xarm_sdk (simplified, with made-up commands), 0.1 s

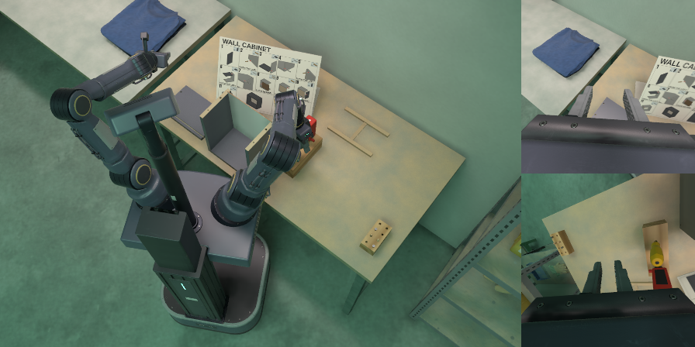R 274 -359 292, -17 -30 -94, 63 70 -34, 20. L 536 219 376, 76 2 -65, 3 -100 0, 50. Base. Camera -649 -440 1924, 44 12 -89, 18 -98 -4
right.set_servo_cartesian([274.1, -359.3, 292.1, -160.3, 3.9, 139.4])
right.set_gripper_position(156)
left.set_servo_cartesian([535.9, 219.4, 376.4, -179.9, -49.8, 1.4])
left.set_gripper_position(385)
base.move(0.0, 0.0, 0.0)

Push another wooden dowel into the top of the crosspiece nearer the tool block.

right.set_servo_cartesian([242.0, -406.1, 277.3, -155.6, -1.3, 155.0])
left.set_servo_cartesian([535.4, 219.4, 376.7, -180.0, -49.8, 1.5])
base.move(0.0, -0.1, 0.0)
